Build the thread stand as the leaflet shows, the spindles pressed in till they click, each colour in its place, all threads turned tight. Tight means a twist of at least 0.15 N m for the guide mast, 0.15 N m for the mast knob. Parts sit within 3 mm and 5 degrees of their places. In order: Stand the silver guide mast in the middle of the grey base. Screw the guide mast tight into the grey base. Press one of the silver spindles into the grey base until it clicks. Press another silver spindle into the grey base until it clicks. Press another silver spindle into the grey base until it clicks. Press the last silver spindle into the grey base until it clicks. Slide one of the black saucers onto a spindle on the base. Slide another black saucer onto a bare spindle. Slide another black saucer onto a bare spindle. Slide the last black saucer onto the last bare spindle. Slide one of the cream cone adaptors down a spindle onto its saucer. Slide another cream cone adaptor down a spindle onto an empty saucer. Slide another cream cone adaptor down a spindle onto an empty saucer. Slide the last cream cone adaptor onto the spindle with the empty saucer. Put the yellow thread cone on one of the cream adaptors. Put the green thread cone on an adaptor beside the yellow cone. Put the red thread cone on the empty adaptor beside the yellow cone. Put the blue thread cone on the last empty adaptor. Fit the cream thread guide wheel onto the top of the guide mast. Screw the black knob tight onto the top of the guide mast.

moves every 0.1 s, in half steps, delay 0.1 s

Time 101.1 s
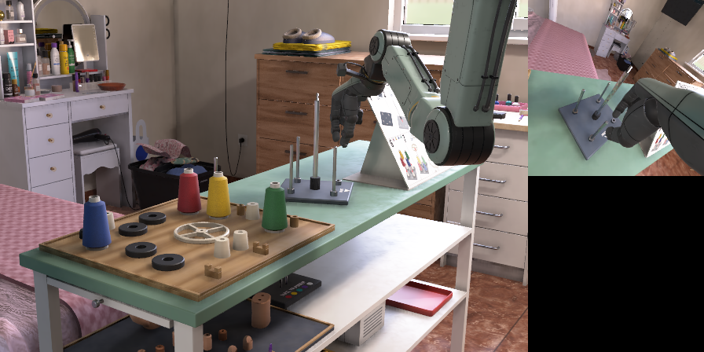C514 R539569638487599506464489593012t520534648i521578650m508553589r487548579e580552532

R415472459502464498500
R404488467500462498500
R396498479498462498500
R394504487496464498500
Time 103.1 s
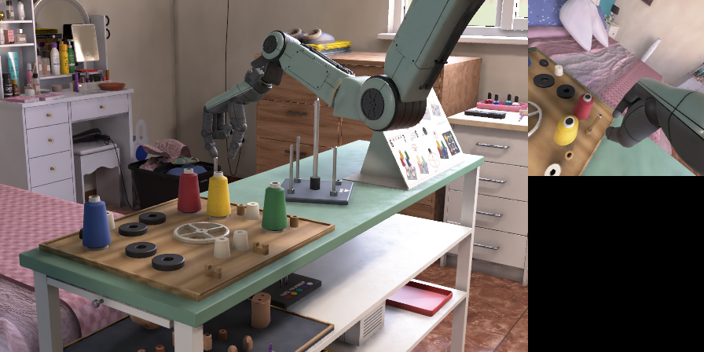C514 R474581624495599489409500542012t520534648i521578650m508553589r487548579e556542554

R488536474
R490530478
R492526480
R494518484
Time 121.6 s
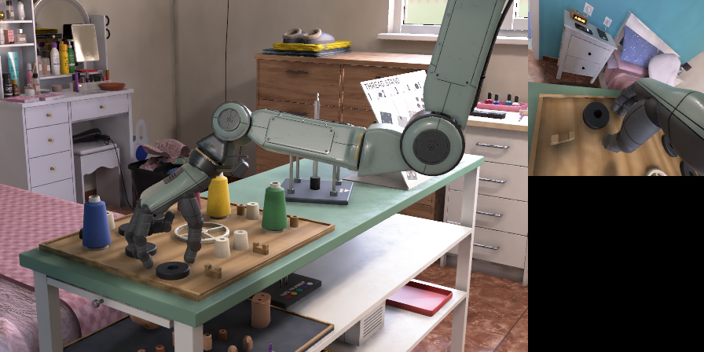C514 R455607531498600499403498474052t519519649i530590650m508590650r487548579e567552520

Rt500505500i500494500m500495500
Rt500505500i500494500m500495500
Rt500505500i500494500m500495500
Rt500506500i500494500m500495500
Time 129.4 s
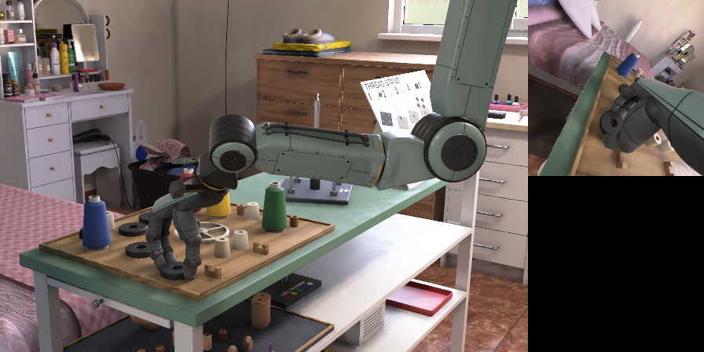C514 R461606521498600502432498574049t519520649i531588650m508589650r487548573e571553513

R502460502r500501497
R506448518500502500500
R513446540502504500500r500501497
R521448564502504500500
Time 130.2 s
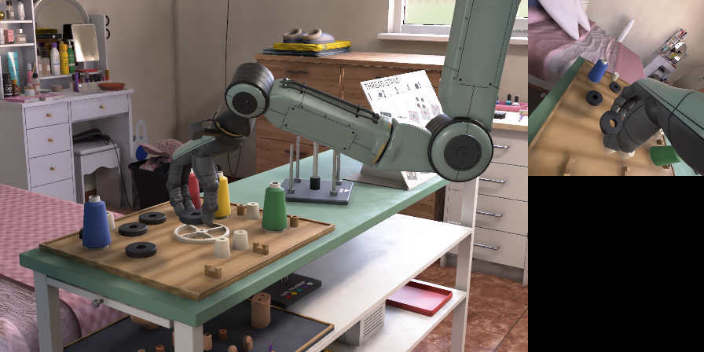C514 R469586545498600501436498577049t519521649i531588650m508589650r486552568e575553516

R537470598502506498500
R539472597502506498500
R539472597502506500500
R539474597502506500500
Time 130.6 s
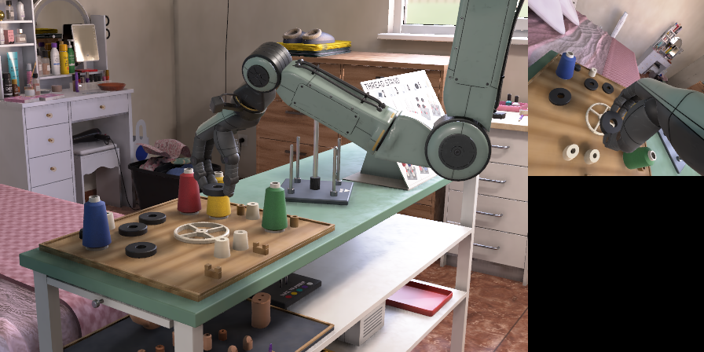C514 R478580567499600501439498579049t519521649i531588650m508589650r486552567e576553518

R539474597502506498500
R541474595502506498500
R541474595502506500500
R541474595502506500500
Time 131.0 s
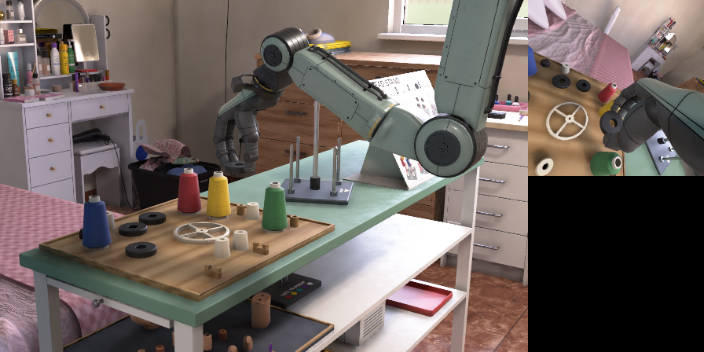C514 R487574589499600501443498582049t519521649i531588650m508589650r486552567e574553522

R543476597502506500500
R543476595
R543476595504504500500
R543478595
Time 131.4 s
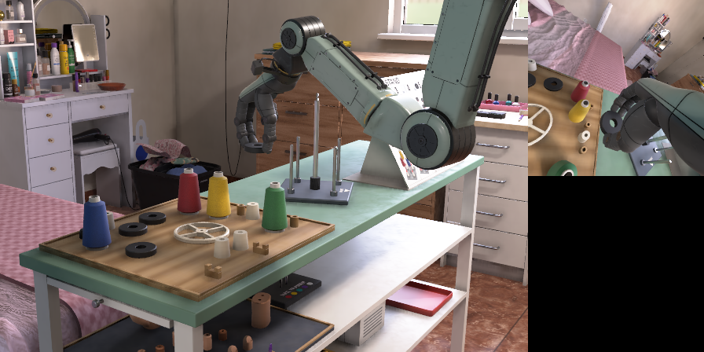C514 R497569611499600502445497584049t519521649i531588650m508589650r486552567e570552530

R545478595502504500500
R545482595502504500500
R543486591502504500500
R541492581
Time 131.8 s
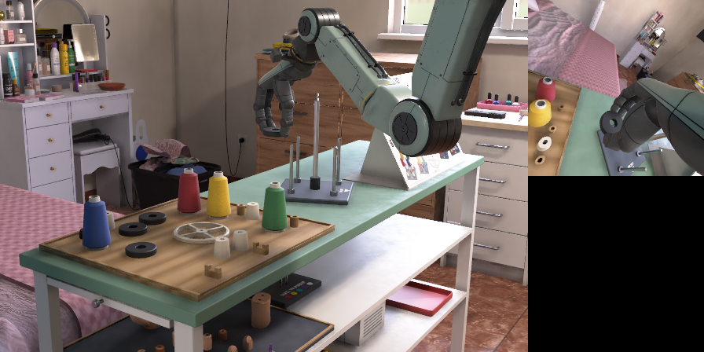C514 R507565632499600503447497585049t519521649i531588650m508589650r486552567e567548542

R537500572500502500500
R531514560500502500500
R523526544500502500500
R512534522
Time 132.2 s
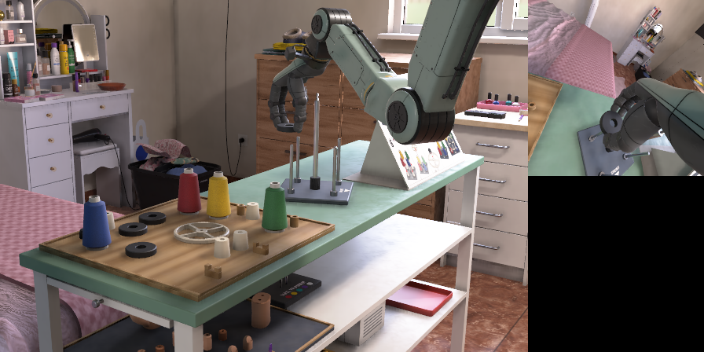C514 R514568646498600501448498586049t519521649i531588650m508589650r486552567e568546550

R504532506
R500520498
hold
hold
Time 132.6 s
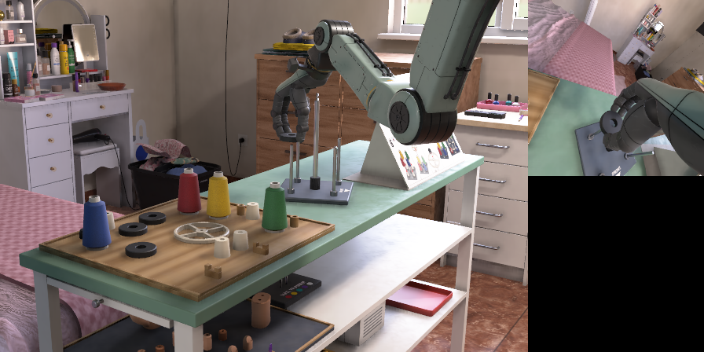C514 R514572646499600502448498586049t519521649i531588650m508589650r486552567e569547549

hold
R500504500500500498500
R500506498
R498506498
R500508500
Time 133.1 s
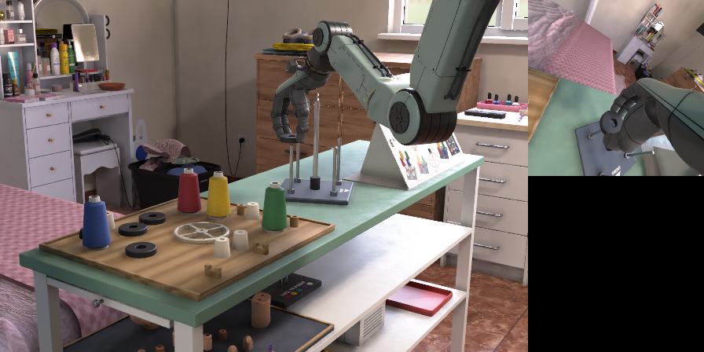C514 R514573646499600502448498586049t519521649i531588650m508589650r486552567e568547549

R500518500500500498500
R500532500
R500548500
R500558500
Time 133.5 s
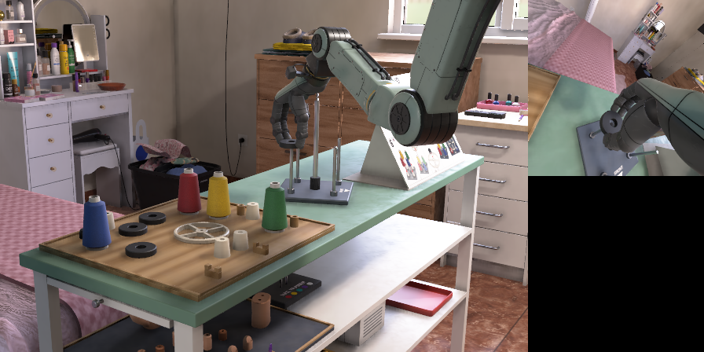C514 R514579646500600502448499586049t519521649i531588650m508589650r486552567e569547547

R500564500
R500566498
R502560498
R500548500
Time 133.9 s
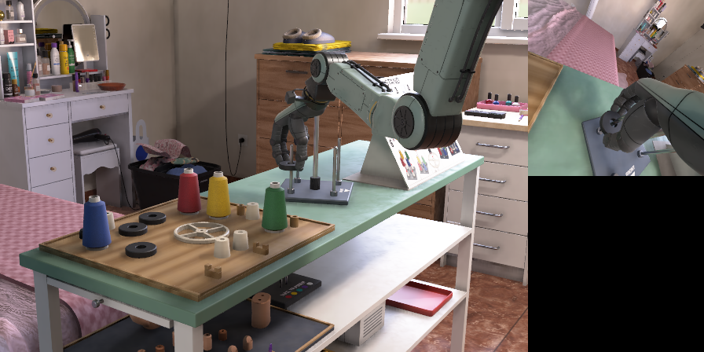C514 R514593646501600501448499586049t519521649i531588650m508589650r486552568e570548545

R500536500
R500528500
R500514500
hold
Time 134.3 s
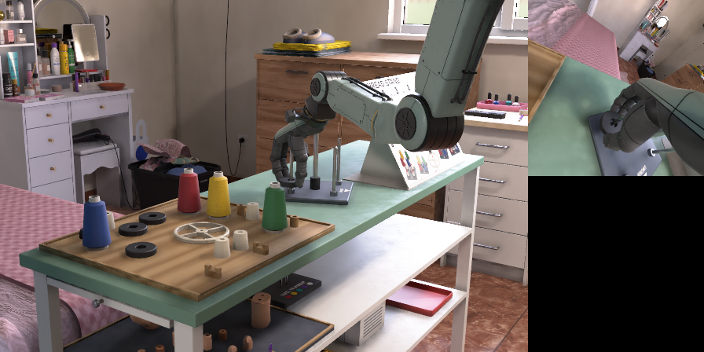C514 R514601646500600502448499586049t519521649i531588650m508589650r486552568e570548544

hold
hold
R502502500498500502500
R502504498
R502506498
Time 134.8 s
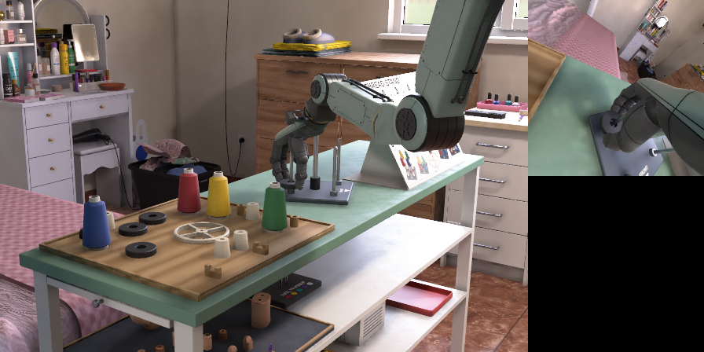C514 R515601646499600501448499586049t519521649i531588650m508589650r486552567e571549544

R500508500
R500510500
R500508500
hold
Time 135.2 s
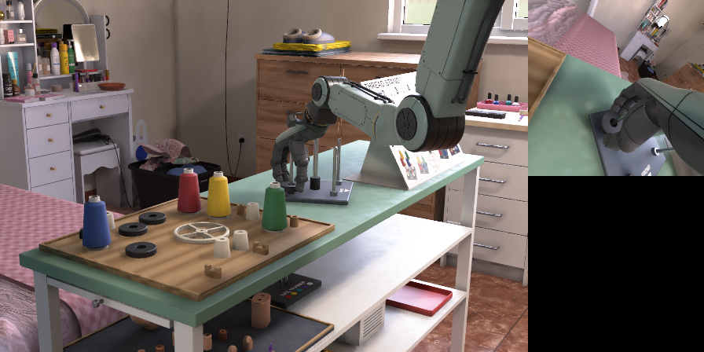C514 R515603646499600501448499586049t519521649i531588650m508589650r486552567e571549544

hold
R500500500
hold
Rt501508499i500497500m500496499
R500504500t500503500i500499500m500499500
R500510500t500499500i500501500m500501500
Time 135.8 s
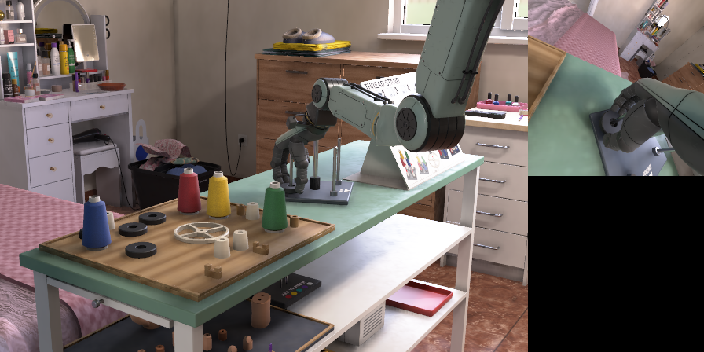C514 R515604646499600501448499586049t519520649i531588650m508589650r486552567e571549544

hold
Rt500499500i500501500m500501500
Rt500499500i500501500m500501500
Rt500497500i500503500m500503500
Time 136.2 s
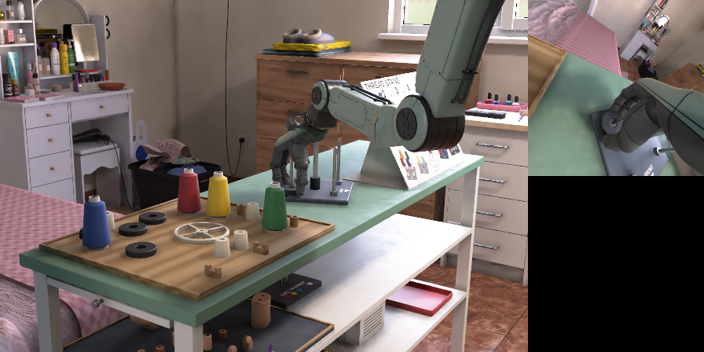C514 R515604646500600501448499586052t519519649i531590650m508590650r486552567e571549544

Rt500494500i500507500m500507500r500499503
Rt500492500i500510500m500510500r500499506
Rt500495500r500499506
Rr501499506
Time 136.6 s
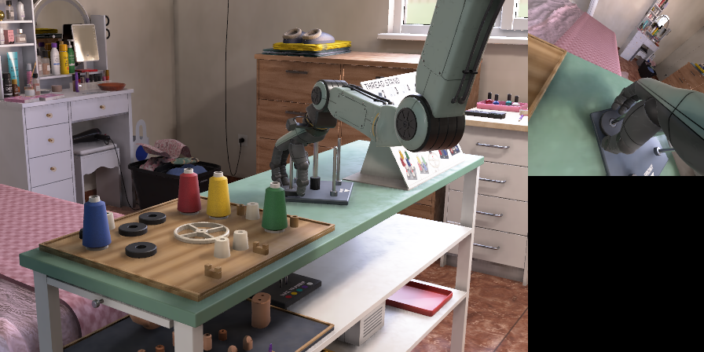C514 R515605646500600501448499586067t519512649i531598650m508599650r486551572e571549544

R500502500r501499505
R500496500i500501500r500498505
R500472500
R500444500502500500500r500499502
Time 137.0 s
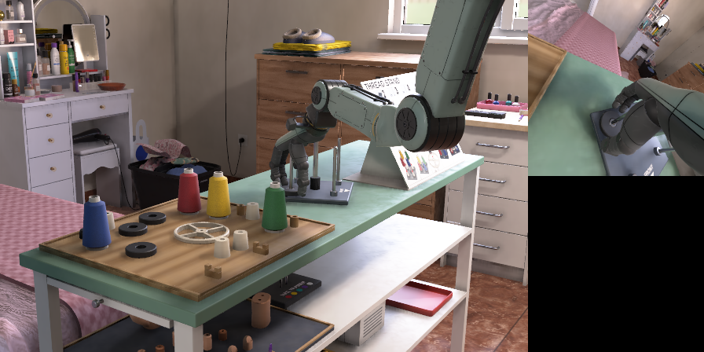C514 R515604646500600501448499586071t519511649i531601650m508601650r486549578e571549544

R498424500504500500500
R488416496506500498500
R464418482506500498500
R442426465506500500500
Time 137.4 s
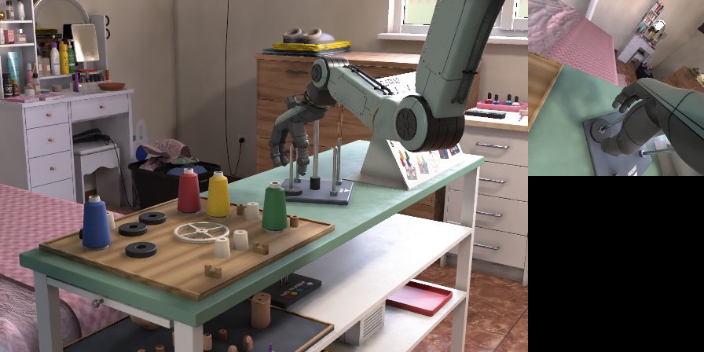C514 R511584645500600506449495586071t519511649i531601650m508601650r487548580e569548544

R433442445
R433460429500502500500
R433474421
R437484417498502500500
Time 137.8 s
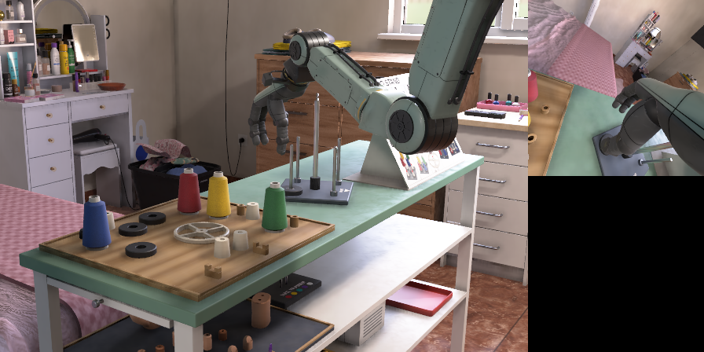C514 R498575632500600508450493586071t519511649i531601650m508601650r487548580e565549539

R439490413498502500500
R439494411498502500500
R441496411498502500500
R443498409498502502500
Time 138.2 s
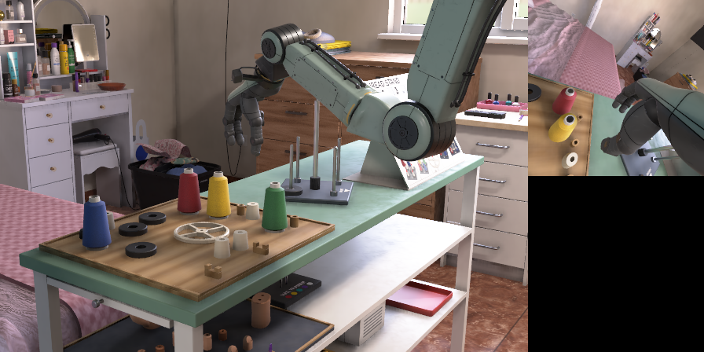C514 R483573610500600507451494587071t519511649i531601650m508601650r487548580e563550532

R443500409496504502500
R445502409
R445504409498502500500
R445508409498502500500
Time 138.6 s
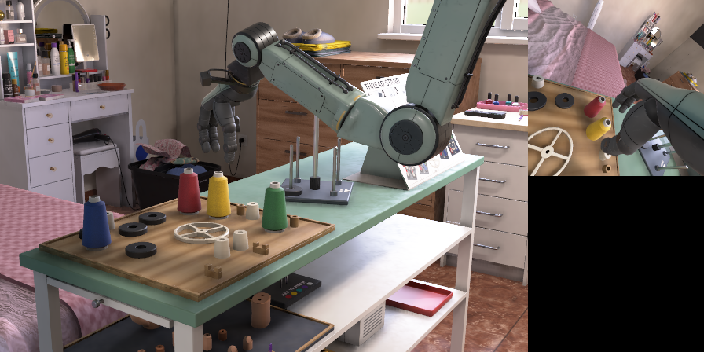C514 R472573592500600506454494588071t519511649i531601650m508601650r487548580e560550526

R445510409496502502500
R447512409496504502500
R449514411
R451516415498502500500
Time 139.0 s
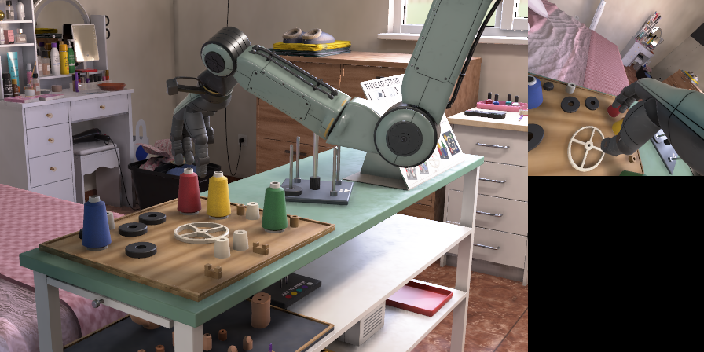C514 R460575571499600505456495590071t519511649i531601650m508601650r487548580e555549522

R457520425496502500500
R461526433
R467528446
R473530460496500502500
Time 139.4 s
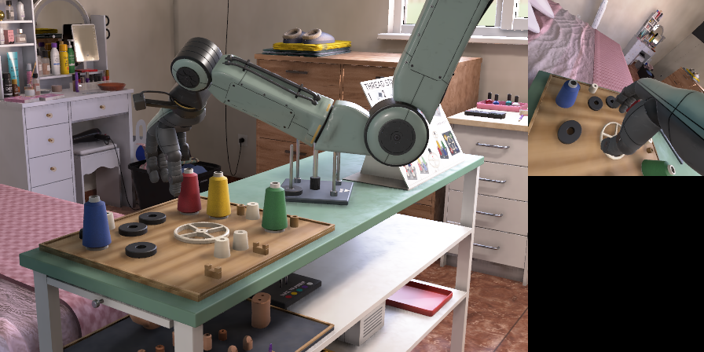C514 R450580555499600504457496590071t519511649i531601650m508601650r487548580e549548518

R482532474
R488530486498500500500
R494516494
hold
